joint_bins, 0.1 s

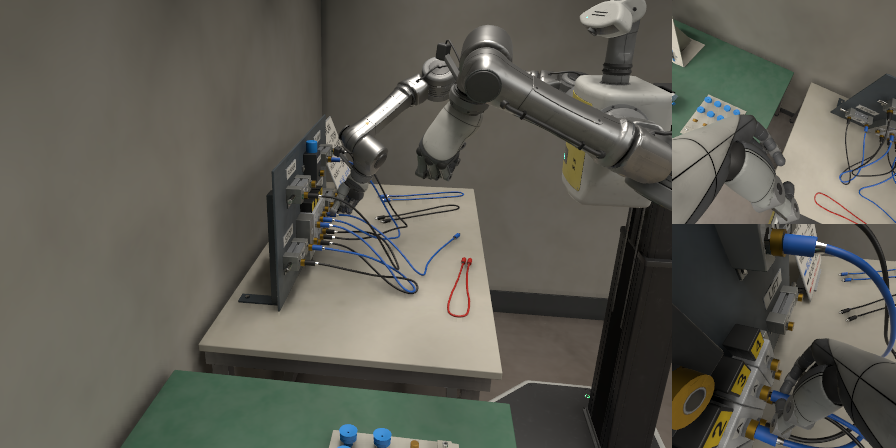R joints 95 26 -110 64 -96 61 -12, 762 -51 133, 49 37 -79, 0 -90 -43, 0, tips 18 39 122, 19 61 123, 7 49 67, -11 46 60. L joints 8 95 18 83 -69 101 -121, 457 504 463, -13 -74 -66, -60 -48 64, 13, tips 16 -31 122, 18 -71 123, 7 -47 80, -11 -43 71. Torso joints 744. Base. Camera 471 1555 759, 16 -91 -37, -99 -17 0

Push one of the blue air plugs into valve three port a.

127 128 128 126 129 128 126 0 128 128 128 128 128 128 128 128 128 128 128 128 128 128 127 128 128 128 128 30 128 128 128 128 128 128 128 128 128 128 128 128 128 128 128 128
